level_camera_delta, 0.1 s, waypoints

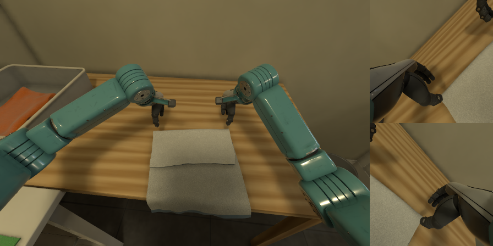R 152 408 430, 0 100 -5, -4 5 100, 42, tips 15 18 125, 21 75 125, 4 75 125. L -95 407 420, -1 100 -5, -7 -6 -100, 42, tips 15 -18 124, 21 -75 125, 4 -75 125. Base. Head 6 46. Camera 495, 0 72 70, 100 0 0

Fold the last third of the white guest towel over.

R499515500500499500500t500500500i500500500m500501500 L499516499501500499501t500501500i500500500m500499500 B501500500 E496498
